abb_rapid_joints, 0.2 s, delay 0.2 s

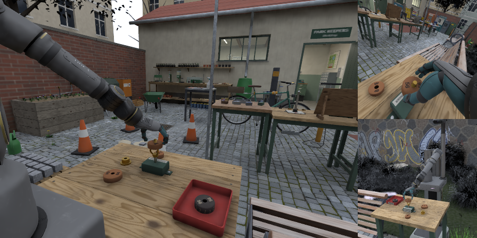R joints 113 -46 119 119 -4 13 110, 522 7 126, 43 13 -89, 27 -96 -1, 58, tips 13 4 104, 18 75 105, 3 75 105. Torso joints 582. Base. Camera 0 -298 361, 90 36 -25, 38 -92 2
MoveAbsJ [113.3,-45.6,119.2,119.0,-4.3,13.4,110.5], vmax, fine, tool0;
g_MoveTo 57.7;
Set_thumb [13.0,4.5,104.4];
Set_index [18.0,74.6,105.4];
Set_middle [3.4,75.1,105.3];
Set_torso [581.5];
Set_base [0.0,0.0,0.0];

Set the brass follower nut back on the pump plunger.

MoveAbsJ [115.1,-31.0,124.2,118.6,-17.5,14.2,93.8], vmax, fine, tool0;
g_MoveTo 66.9;
Set_thumb [13.0,-0.4,104.3];
Set_index [18.0,78.5,105.4];
Set_middle [3.4,79.8,105.3];
Set_base [0.2,0.0,0.0];
